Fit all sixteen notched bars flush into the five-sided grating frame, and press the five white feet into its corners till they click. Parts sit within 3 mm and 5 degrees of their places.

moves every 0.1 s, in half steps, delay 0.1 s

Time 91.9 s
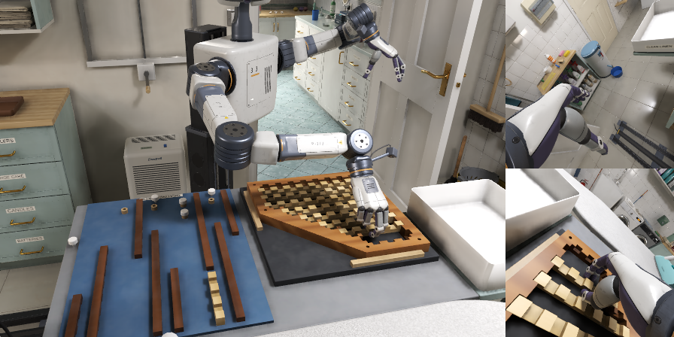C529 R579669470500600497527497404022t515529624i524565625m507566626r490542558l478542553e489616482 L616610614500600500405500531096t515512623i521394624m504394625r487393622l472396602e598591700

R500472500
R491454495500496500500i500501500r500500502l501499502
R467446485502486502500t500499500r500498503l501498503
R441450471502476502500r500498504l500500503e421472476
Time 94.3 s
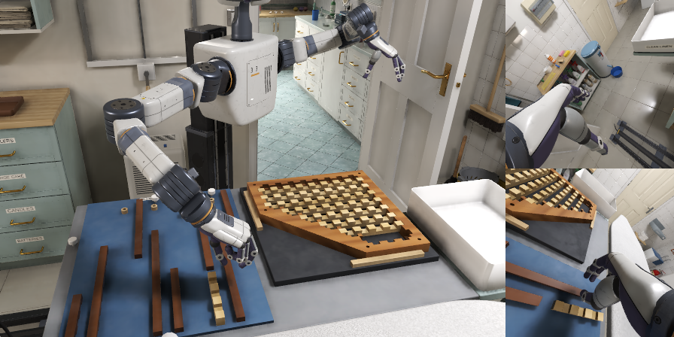C529 R487658422501600500599499512023t515528624i524566625m507566626r490540566l479539559e424603486 L616610614500600500405500531096t515512623i521394624m504394625r487393622l472396602e598591700

R456540477500478502500
R478536487
R493520497498496502500
R498506500
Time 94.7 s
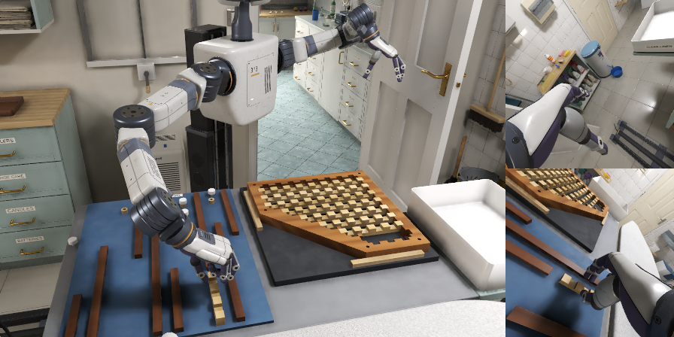C529 R480665418500600501598500522023t515528624i524566625m507566626r490540566l479539559e429606484 L616610614500600500405500531096t515512623i521394624m504394625r487393622l472396602e598591700

hold
R500500500500500500500
hold
hold
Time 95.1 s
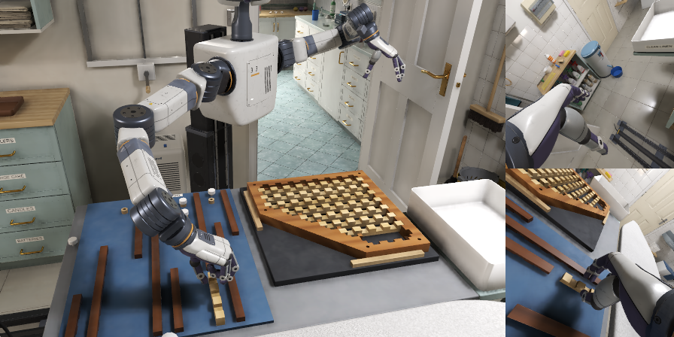C529 R480665418500600500598500522023t515528624i524566625m507566626r490540566l479539559e429606484 L616610614500600500405500531096t515512623i521394624m504394625r487393622l472396602e598591700

R500510500
R500524502
R500532502
R502532502t500502500i500497500m500496499
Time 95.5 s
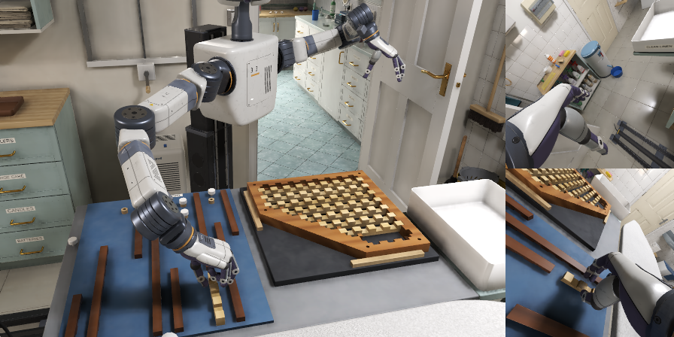C529 R480668419500600500597500522023t515528624i524566625m507566626r490540566l479539559e429606484 L616610614500600500405500531096t515512623i521394624m504394625r487393622l472396602e598591700

R502524500t500503500i500496500m500494499e506500497
R500512500i500496500m500495500
Rt500503500i500496500m500497500
Rm500501500
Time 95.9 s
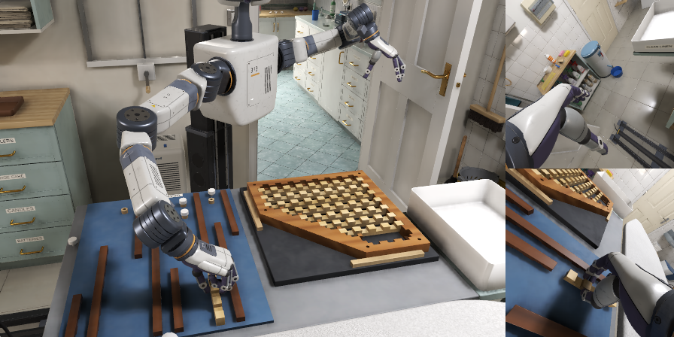C529 R481672419500600500598500522017t515530624i524562625m507561625r490540566l479539559e430607483 L616610614500600500405500531096t515512623i521394624m504394625r487393622l472396602e598591700

Rt500504499i499498499m500497499
Rt501511497i499495498m499494497r500500498l500500498
Rt502518494i498492497m499490496r500500497
R500492500i499492497m499492496l501500497
R500474500t501517494i499491497m500491497r500500497
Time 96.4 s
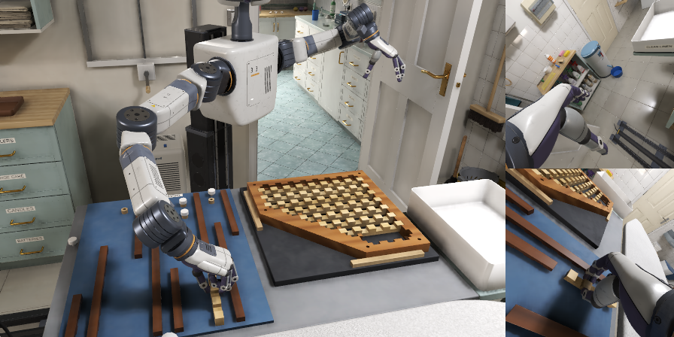C529 R481672419500600500598500522014t516532624i523561625m506560625r490540564l479539558e430607483 L616610614500600500405500531096t515512623i521394624m504394625r487393622l472396602e598591700

R504450501502502500500r500500497l501501498
R517428507502508498500l500500498
R537424516499516496500m499491496r500500497l500500498
R563440526499526494500
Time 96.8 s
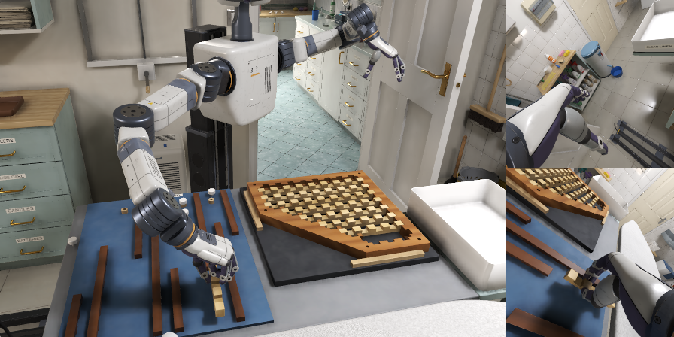C529 R483661419501600500598499519013t516532623i524560625m507560625r491540561l479540555e426604485 L616610614500600500405500531096t515512623i521394624m504394625r487393622l472396602e598591700

R584462533501534494500r500501497l500501498
R593482536501538492500
R595494538499538492500
R593500538499538492500r499501499l500501499
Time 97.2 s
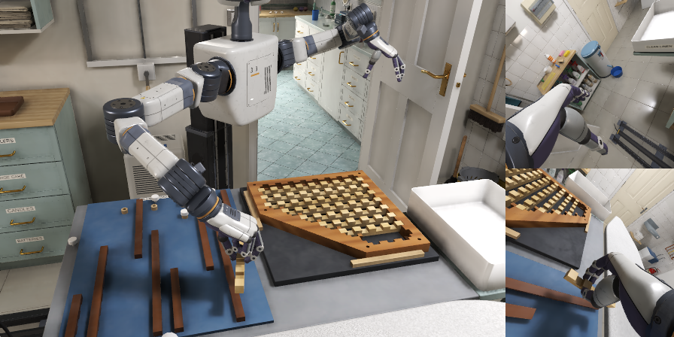C529 R500654426505600500600495495013t516532623i524560625m506560625r491540558l479540553e421602487 L616610614500600500405500531096t515512623i521394624m504394625r487393622l472396602e598591700

R593500540498538490500
R593500538498540490500
R593502540499540492500r500501499l500501499
R595502539499540492500
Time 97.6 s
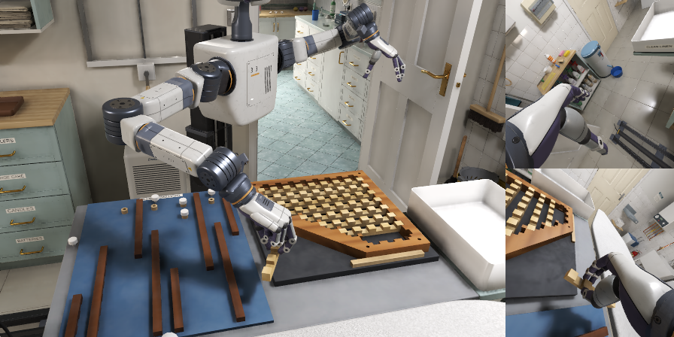C529 R517654433509600497595490471013t516532623i524560625m506560625r490541557l478541552e422602487 L616610614500600500405500531096t515512623i521394624m504394625r487393622l472396602e598591700

R595500539499540492500
R595500539498540490500r500502499e555506475
R595498538496540490500e565508475
R595496538495540493500
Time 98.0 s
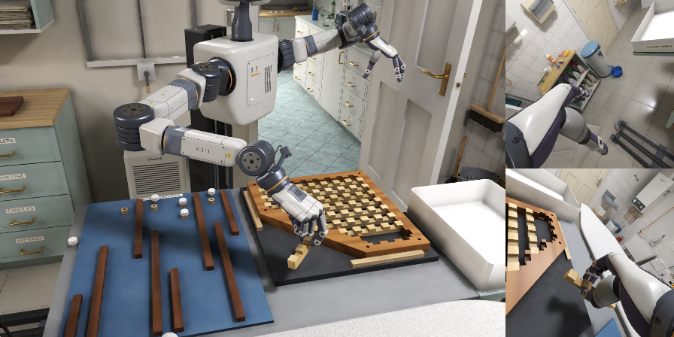C529 R536654441513599493583485447013t516532623i524560625m506560625r490542556l478542551e431604483 L616610614500600500405500531096t515512623i521394624m504394625r487393622l472396602e598591700

R593500538495538493500
R595500538495538493500
R595500538497540492500
R597500537497540492500
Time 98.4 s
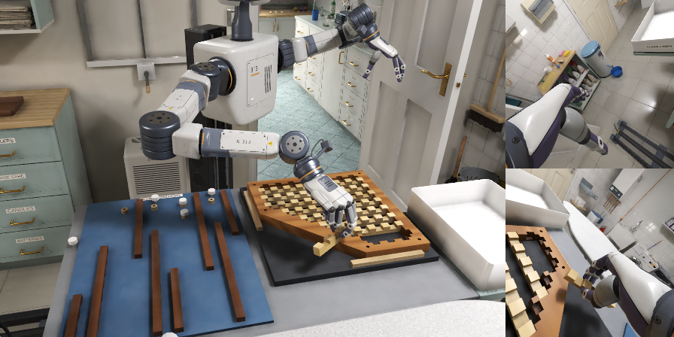C529 R558654450515598485563479425013t516532623i524560625m506560625r490543556l478542551e454610477 L616610614500600500405500531096t515512623i521394624m504394625r487393622l472396602e598590700

R595500539495540495500e628516500
R593500538493540495500
R595502539493538495500
R589510536495536495500
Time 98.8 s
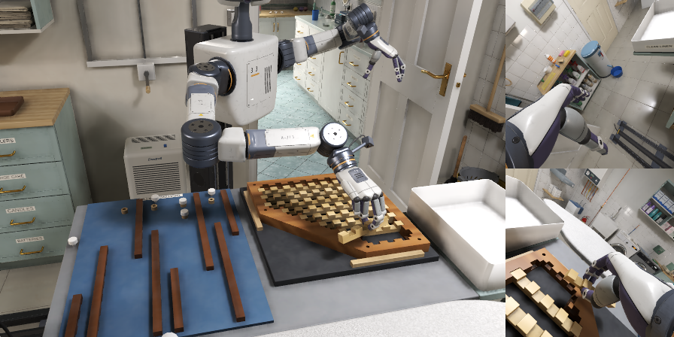C529 R577654457515596478539474412013t516532623i524560625m506560625r490543556l478542551e480614479 L616610614500600500405500531096t515512623i521394624m504394625r487393622l472396602e598591700

R574518531495530497500
R550526522497522496500
R528528512498512498500
hold
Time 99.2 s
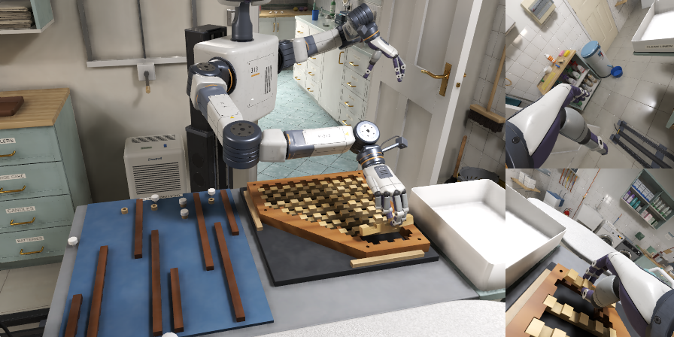C529 R590657462512596473522471407013t516532623i524560625m506560625r490543556l478542551e495617485 L616610614500600500405500531096t515512623i521394624m504394625r487393622l472396602e598591700

R500506500
hold
R500500500500500500500
R500500500
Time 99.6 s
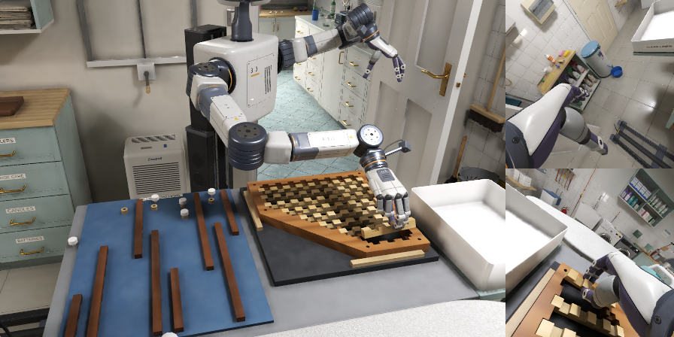C529 R591659463512595473520471406013t516532623i524560625m506560625r490543556l478542551e497618486 L616610614500600500405500531096t515512623i521394624m504394625r487393622l472396602e598591700

R502504500498500502500
R500508500495500505500
R500512500495500507500
R502512502497500505500
R502510500e504496501
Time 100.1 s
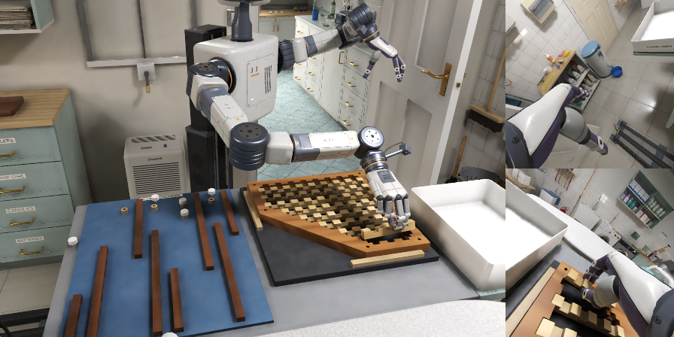C529 R591661463509595470520469407013t516532623i524560625m506560625r490543556l478542551e498619487 L616610614500600500405500531096t515512623i521394624m504394625r487393622l472396602e598591700

R498506498498500502500
R494502499499500504500
R496506501499500506500
R500508500499500508500
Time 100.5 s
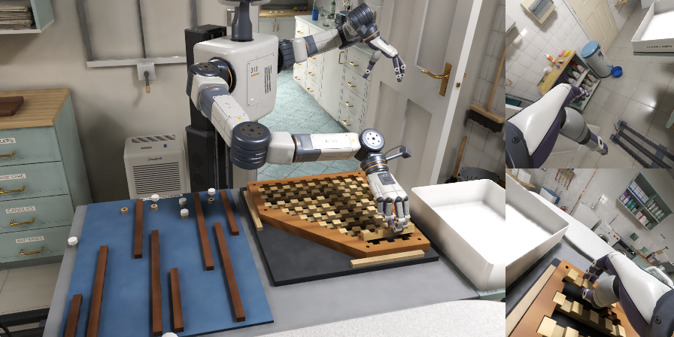C529 R590663463507595469521468408013t516532623i524560625m506560625r490543556l478542551e499618487 L616610614500600500405500531096t515512623i521394624m504394625r487393622l472396602e598591700

R502506502499500506500
R503504504499500504500
R501502508500500502500
R499502506507500503500
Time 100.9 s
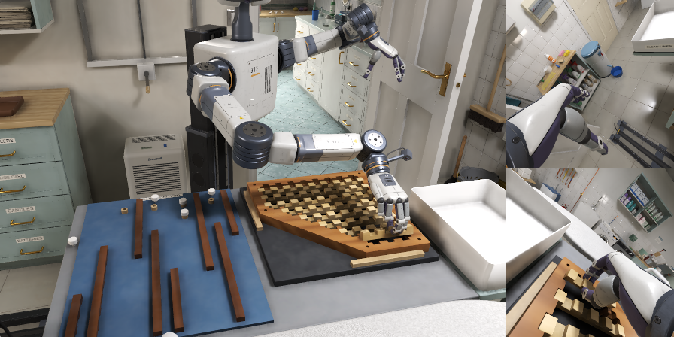C529 R591664463503595468523468408013t516532623i524560625m506560625r490543556l478542551e501618488 L616610614500600500405500531096t515512623i521394624m504394625r487393622l472396602e598591700

R500502500521500505500
R501502494533500507500
R503504491535500507500
R502506489531500505500t500516495m500490495
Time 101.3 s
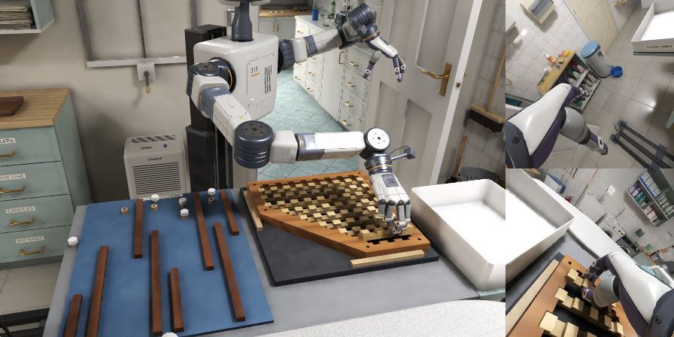C529 R591664463500598480523481405013t516533623i524561625m506560625r490543556l478542551e501617488 L616610614500600500405500531096t515512623i521394624m504394625r487393622l472396602e598591700

R501508494521500505500
R501508496512500502500
hold
hold
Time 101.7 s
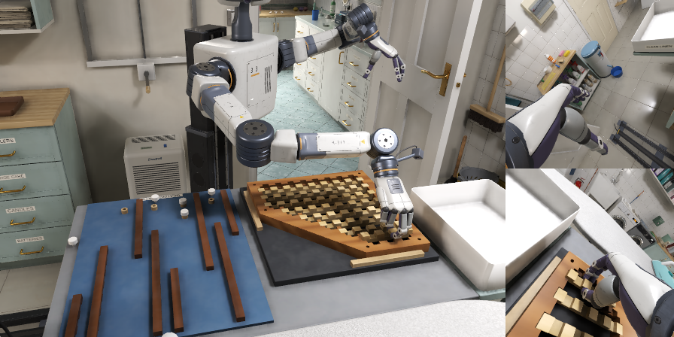C529 R591666462497600497523498403013t515532624i524560625m507560625r490543556l478542551e502617488 L616610614500600500405500531096t515512623i521394624m504394625r487393622l472396602e598591700

hold
Rt500510497i499496499m499495498
Rt500501500i500499500m500499500
Rt500498500i500502500m500502500
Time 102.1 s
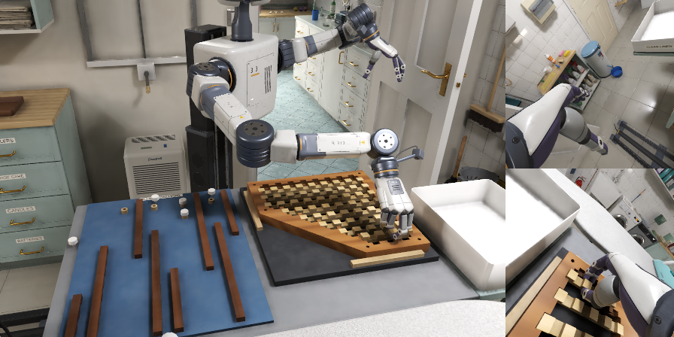C529 R591666462497600497523498403014t515532624i524560625m507560625r490543556l478542551e502617488 L616610614500600500405500531096t515512623i521394624m504394625r487393622l472396602e598591700

Rt500496500i500504500m500504500
hold
Rm500502500
Rt500501500
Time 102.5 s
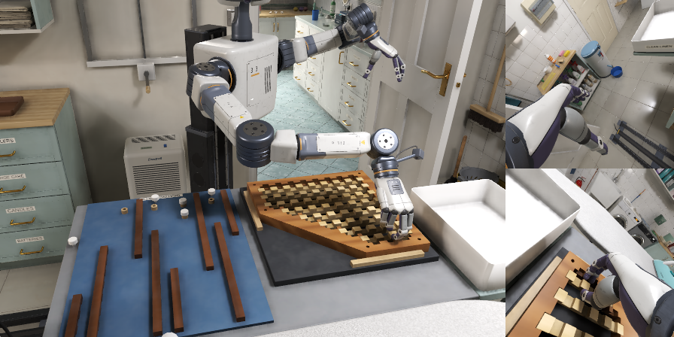C529 R591666462497600497523498403020t515528624i524563625m507563625r490543556l478542551e502617488 L616610614500600500405500531096t515512623i521394624m504394625r487393622l472396602e598591700

Rt500501500
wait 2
R498490498500498502500i501502500
R494472499
R479460495500490500500m500502500r500499502l500499501
R450460490500478500500t500499500i500501500r500498504l500498503
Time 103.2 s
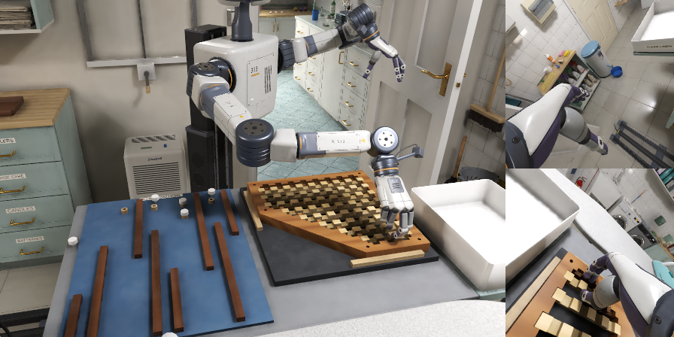C529 R590663462497600497524498403021t515529624i524565625m507564625r490543556l478542551e502616488 L616610614500600500405500531096t515512623i521394624m504394625r487393622l472396602e598591700

R423472484502468500500r500496505l501498506e394484456
R410484482502462500500m499501500r500498506l500499504
R408494480502462500500r500500504l500500502
R408500482502460500500r500501503l500500502
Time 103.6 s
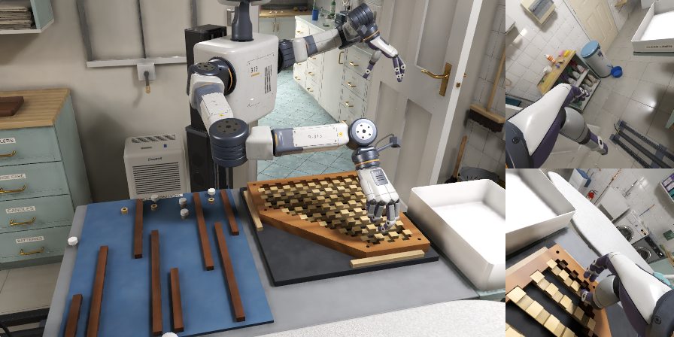C529 R577657459498600496543498410023t515528624i524566625m507566625r490540561l478540556e484613480 L616610614500600499405500531096t515512623i521394624m504394625r487393622l472396602e598591700

R406500481502460500500r500500502
R406500481502460500500r500500502
R405500479502460500500i499501501r500500502l500500501
R406502481502460500500l500500501
